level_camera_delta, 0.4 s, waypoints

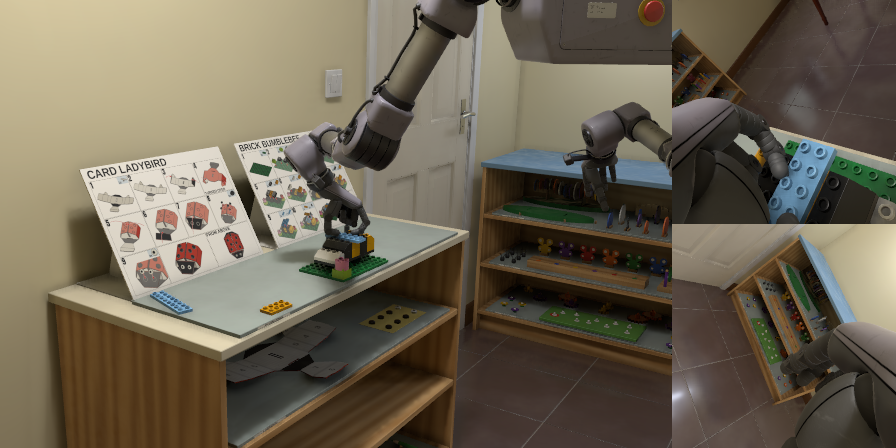R 642 389 1768, 31 95 8, 7 -11 99, 96, tips 15 -12 123, 26 105 124, 5 106 125, -16 106 122, -40 102 103. L 29 478 1710, -2 100 -2, -94 -2 -35, 15, tips 15 -25 108, 23 -66 108, 5 -45 62, -12 -43 56, -28 -40 51. Base. Camera 1361, 0 25 97, 100 -1 0

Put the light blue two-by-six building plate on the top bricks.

R502500499500500500500t500500500 L504518493499499500485t501489497i499511496m500500500r500500500l500500500 B500500500
